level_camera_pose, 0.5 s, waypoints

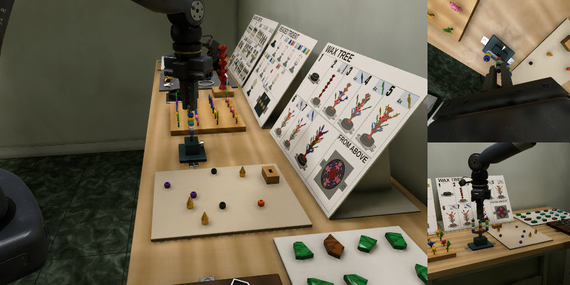R -64 280 817, 0 100 0, 89 0 -46, 12. Base. Camera 420, 0 43 90, 100 1 0
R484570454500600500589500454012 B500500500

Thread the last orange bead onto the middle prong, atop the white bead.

R484572454500600500589500454024
